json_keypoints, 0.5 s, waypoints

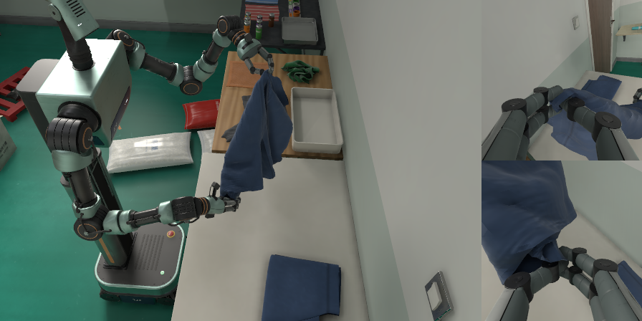R 543 -172 240, 66 54 -52, 74 -59 33, 0, tips 0 0 143, 12 3 147, -12 -2 144. L 632 142 587, 63 -69 -36, -78 -54 -33, 0, tips 0 4 146, 12 -7 147, -12 -6 147. Base. Camera 602 -953 1336, -4 67 -74, 100 7 1
{"right": {"points": [463.3, -237.0, 302.4, 535.2, -166.0, 236.9, 550.0, -177.7, 243.5], "thumb": [0.0, 0.1, 143.5], "index": [11.5, 3.2, 146.7], "middle": [-11.5, -2.3, 144.3]}, "left": {"points": [556.3, 224.7, 630.1, 624.0, 136.5, 584.0, 639.6, 147.2, 590.6], "thumb": [0.0, 4.3, 145.6], "index": [11.5, -6.7, 146.8], "middle": [-11.5, -5.9, 146.7]}, "base": [0.0, 0.0, 0.000]}

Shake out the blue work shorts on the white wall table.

{"right": {"points": [468.6, -268.9, 375.4, 535.6, -202.4, 300.7, 551.1, -212.7, 308.0], "thumb": [0.0, 25.6, 124.9], "index": [11.5, -21.7, 131.8], "middle": [-11.5, -21.0, 132.6]}, "left": {"points": [550.7, 254.8, 614.7, 618.4, 170.1, 562.4, 633.9, 180.5, 569.5], "thumb": [0.0, -26.3, 124.4], "index": [11.5, 18.3, 132.5], "middle": [-11.5, 19.0, 132.5]}, "base": [0.0, -0.1, 0.000]}
